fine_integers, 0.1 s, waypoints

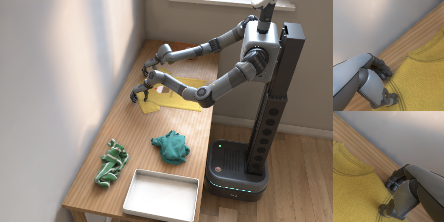R 705 -110 17, 0 0 -100, 100 2 0, 42, tips 17 18 123, 26 76 124, 6 78 124, -15 75 121. L 704 156 17, 0 1 -100, -100 -1 0, 42, tips 16 -18 123, 26 -76 125, 6 -78 124, -15 -75 121. Base. Camera 265 1555 1208, 14 -73 -66, -98 -20 1
70503,-10968,1660,-21966,-22370,9,4246,1673,1791,12321,2619,7587,12414,560,7788,12417,-1507,7475,12102,70375,15584,1672,-22295,22008,140,4245,1635,-1782,12349,2616,-7572,12468,560,-7782,12441,-1507,-7469,12098,0,0,0

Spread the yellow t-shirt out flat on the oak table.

70618,-10988,1306,-21986,-22459,-43,2081,1786,3504,12018,2513,6630,12328,560,7249,12328,-1508,7184,12102,70505,15654,1261,-22303,21984,132,4042,1726,-1803,12365,2613,-7548,12381,560,-7609,12396,-1504,-7543,12097,32,0,-3
